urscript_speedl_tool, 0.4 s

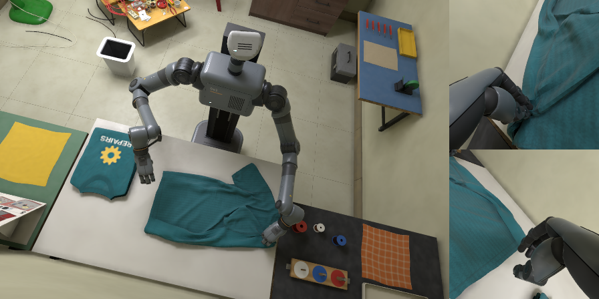R -200 1178 334, 4 98 -18, 21 -18 -96, 23, tips 16 27 124, 25 67 125, 6 67 125, -14 67 121. L 377 1298 64, 0 96 -27, 80 16 58, 0, tips 13 -42 124, 24 -49 125, 6 -54 125, -13 -48 121. Base. Camera 1324, 12 92 38, 99 -13 0

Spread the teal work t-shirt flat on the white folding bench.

speedl(in_tool([0.000, 0.000, 0.000, 0.00, 0.00, 0.00]), a=5) # right
rq_move(193) # right
set_thumb([0.000, 0.000, 0.000]) # right
set_index([0.000, 0.000, 0.000]) # right
set_middle([0.000, 0.000, 0.000]) # right
set_ring([0.000, 0.000, 0.000]) # right
speedl(in_tool([-0.024, -0.011, -0.033, 0.00, 0.00, 0.00]), a=5) # left
rq_move(255) # left
set_thumb([0.000, 0.000, 0.000]) # left
set_index([0.000, 0.000, 0.000]) # left
set_middle([0.000, 0.000, 0.000]) # left
set_ring([0.000, 0.000, 0.000]) # left
set_base([0.000, 0.000, 0.000])
